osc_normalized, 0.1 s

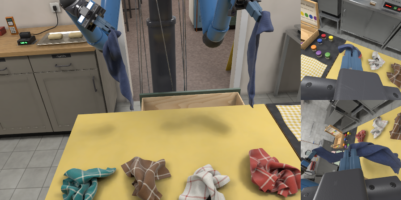R 557 -190 1255, 61 72 -34, 32 -62 -72, 3. L 563 327 1264, 88 24 -41, 26 -97 0, 3. Base. Camera 1493 -18 1547, -84 -4 -54, -1 100 -7

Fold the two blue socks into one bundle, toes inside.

[0.000, 0.000, 0.000, 0.000, 0.000, 0.000, 1.00, 0.000, 0.000, 0.000, 0.000, 0.000, 0.000, 1.00, 0.000, 0.000, 0.000]
